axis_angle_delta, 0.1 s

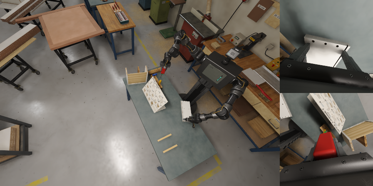R 504 -426 506, 0 0 -100, 72 -69 0, 42. L 514 178 30, -22 -20 -96, 68 -73 0, 99. Base. Camera 1332 37 1575, -34 -34 -88, -75 66 4

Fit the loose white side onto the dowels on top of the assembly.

right position: 0.2 0.1 0.1; rotation: -0.42 0.91 0.01 0.1; gripper: 3.2
left position: -0.7 -0.3 -1.0; rotation: -0.42 0.46 -0.78 1.2; gripper: 9.9
base: 0.0 0.0 0.0
